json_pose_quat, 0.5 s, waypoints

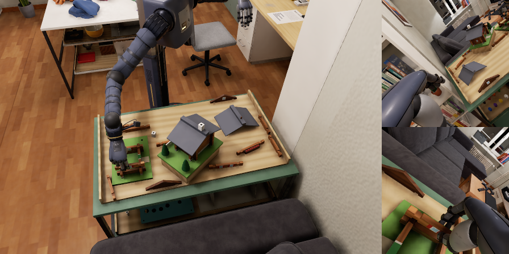R 184 -783 92, 4 -1 -100, 59 -81 3, 7, tips 15 37 124, 24 59 125, 7 59 125, -10 42 56, -22 42 51. L 389 190 379, 13 -22 -97, -48 84 -26, 96, tips 15 12 123, 21 -106 124, 4 -106 125, -13 -107 122, -28 -104 102. Base. Camera 761 -1304 1144, -28 61 -74, 91 42 -1
{"right": {"position": [0.184, -0.783, 0.092], "rotation": [0.013, 0.951, 0.310, 0.016], "gripper": 0.007, "thumb": [0.015, 0.037, 0.124], "index": [0.024, 0.059, 0.125], "middle": [0.007, 0.059, 0.125], "ring": [-0.010, 0.042, 0.056], "little": [-0.022, 0.042, 0.051]}, "left": {"position": [0.389, 0.190, 0.379], "rotation": [0.034, -0.253, 0.959, -0.126], "gripper": 0.096, "thumb": [0.015, 0.012, 0.123], "index": [0.021, -0.106, 0.124], "middle": [0.004, -0.106, 0.125], "ring": [-0.013, -0.107, 0.122], "little": [-0.028, -0.104, 0.102]}, "base": [0.000, 0.000, 0.000]}

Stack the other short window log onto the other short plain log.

{"right": {"position": [0.183, -0.781, 0.076], "rotation": [0.016, 0.949, 0.314, 0.027], "gripper": 0.000, "thumb": [0.017, 0.052, 0.119], "index": [0.022, 0.051, 0.123], "middle": [0.006, 0.052, 0.121], "ring": [-0.011, 0.043, 0.056]}, "left": {"rotation": [0.035, -0.257, 0.958, -0.126]}, "base": [0.000, 0.000, -0.001]}
